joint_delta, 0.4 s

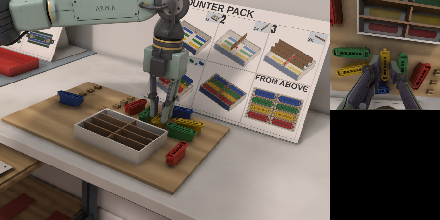R joints -26 97 80 91 -98 -99 113, 738 -180 870, 0 0 -100, -2 100 0, 19. Torso joints 583. Camera 44 -477 1236, 83 34 -43, 42 -90 10

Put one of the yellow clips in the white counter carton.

R498533477499466480410481
